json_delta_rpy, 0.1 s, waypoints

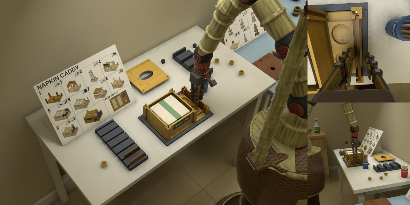R 451 190 63, 0 0 -100, 29 -96 0, 26. Base. Camera -621 863 1447, 61 -25 -75, -38 -92 0

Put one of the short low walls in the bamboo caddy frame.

{"arm": {"position": {"x": -9.6, "y": 24.6, "z": 66.6}, "rotation": {"roll": 0.0, "pitch": -0.2, "yaw": 7.6}, "grip": 0.19}, "base": {"forward": -0.1, "left": -0.4, "turn_left": 0.0}}
